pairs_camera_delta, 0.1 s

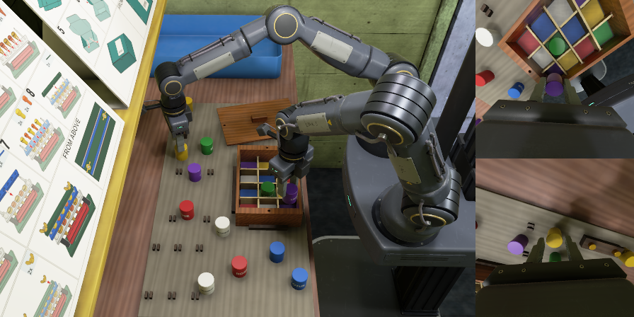R -171 -47 1367, 0 68 73, -36 -68 64, 41. L 126 71 1198, 0 68 73, 72 -51 47, 35. Base. Camera 1050, 0 -68 -73

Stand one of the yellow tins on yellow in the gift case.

R: position x=+1 y=+1 z=+0 rotation rx=+0.0 ry=-0.1 rz=-0.1 | L: position x=+0 y=+0 z=+0 grip=-34 | base forward=+0 left=+0 turn_left=+0.0
